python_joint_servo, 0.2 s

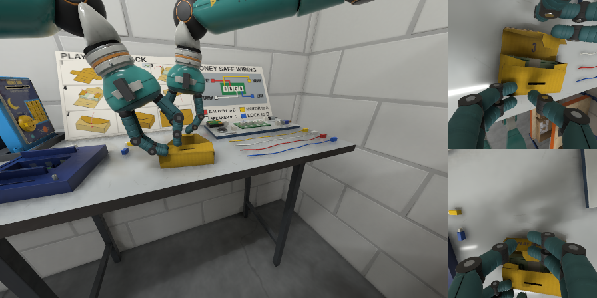R joints 109 48 -83 80 -82 71 -25, 592 -73 62, 7 17 -98, -17 -97 -18, 14, tips 0 -16 146, 12 15 147, -12 14 146. L joints 90 39 -56 94 -95 79 -26, 497 -31 53, -4 -40 -92, -8 -91 40, 14, tips 0 16 145, 12 -15 147, -12 -15 147. Torso joints 409. Base. Camera 184 -33 171, 85 -33 -41, -36 -93 0
right.servo_j([1.905, 0.839, -1.443, 1.398, -1.438, 1.245, -0.439])
right.gripper.move(0.014)
right.move_thumb(0.000, -0.016, 0.146)
right.move_index(0.012, 0.015, 0.147)
right.move_middle(-0.012, 0.014, 0.146)
left.servo_j([1.566, 0.688, -0.983, 1.644, -1.655, 1.374, -0.448])
left.gripper.move(0.014)
left.move_thumb(0.000, 0.016, 0.145)
left.move_index(0.012, -0.015, 0.147)
left.move_middle(-0.012, -0.015, 0.147)
torso.move(0.409)
base.move(0.000, 0.000, 0.000)

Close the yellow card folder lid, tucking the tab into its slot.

right.servo_j([1.892, 0.852, -1.441, 1.449, -1.454, 1.237, -0.401])
right.move_index(0.012, 0.016, 0.147)
right.move_middle(-0.012, 0.015, 0.147)
left.servo_j([1.553, 0.680, -0.993, 1.626, -1.660, 1.367, -0.460])
left.gripper.move(0.027)
left.move_thumb(0.000, 0.016, 0.146)
left.move_index(0.012, -0.041, 0.152)
left.move_middle(-0.012, -0.014, 0.147)
